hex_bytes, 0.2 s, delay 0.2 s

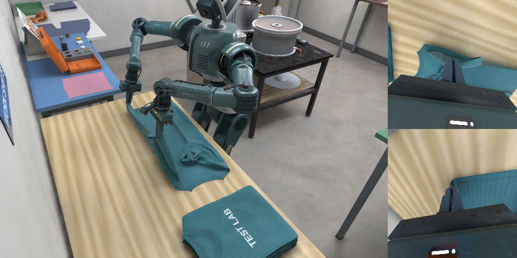R -350 878 1378, -22 97 -11, 87 24 43, 5. L -126 734 912, -13 99 -8, -51 0 86, 4. Base. Camera 1751, 1 61 79, 100 -2 0

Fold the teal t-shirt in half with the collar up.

7CC7DC809800800800F0F8117CB8028048007E6F147ED7EC7F7
